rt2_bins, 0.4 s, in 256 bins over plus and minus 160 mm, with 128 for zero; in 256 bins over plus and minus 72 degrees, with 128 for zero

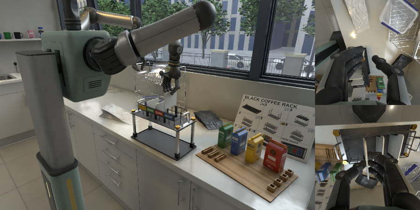R 474 -172 352, -1 12 -99, -4 99 12, 0, tips 0 -10 144, 23 7 147, 0 6 147, -23 6 146. L 591 231 424, 0 0 -100, 98 -19 0, 21, tips 0 20 145, 23 -18 146, 0 -18 147, -23 -18 147. Base. Camera -325 -874 661, 66 67 -34, 71 -71 -2

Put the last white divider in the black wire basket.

0 129 130 124 124 130 126 255 128 128 128 128 128 128 128 128 128 128 128 128 128 129 128 128 128 128 212 128 128 128 128 128 128 128 128 128 128 128 128 128 128 128
